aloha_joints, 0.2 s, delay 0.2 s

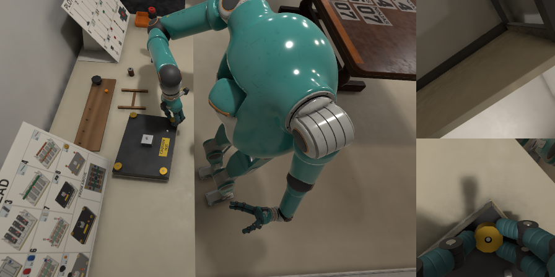R joints 58 42 -61 130 -118 102 149, 293 -97 824, 0 0 -100, -53 85 0, 16, tips 0 -16 145, 12 17 147, -12 16 146. L joints -11 4 36 25 -42 104 -107, 102 323 610, 97 -19 14, 7 81 58, 126, tips 0 75 145, 12 -74 147, -12 -74 147. Torso joints 470. Base. Camera 380 392 1544, -24 -44 -86, -95 30 12
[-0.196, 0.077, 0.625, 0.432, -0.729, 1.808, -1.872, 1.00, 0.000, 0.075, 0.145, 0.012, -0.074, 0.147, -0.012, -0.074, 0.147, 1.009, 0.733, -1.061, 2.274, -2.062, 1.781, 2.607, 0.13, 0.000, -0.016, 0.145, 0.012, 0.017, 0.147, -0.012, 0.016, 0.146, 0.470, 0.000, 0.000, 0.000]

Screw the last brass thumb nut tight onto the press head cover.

[-0.196, 0.077, 0.625, 0.433, -0.729, 1.808, -1.871, 1.00, 0.000, 0.075, 0.145, 0.012, -0.074, 0.147, -0.012, -0.074, 0.147, 1.006, 0.732, -1.063, 2.277, -2.063, 1.784, 2.617, 0.19, 0.000, -0.021, 0.145, 0.012, 0.023, 0.146, -0.012, 0.021, 0.146, 0.469, 0.000, 0.000, 0.000]
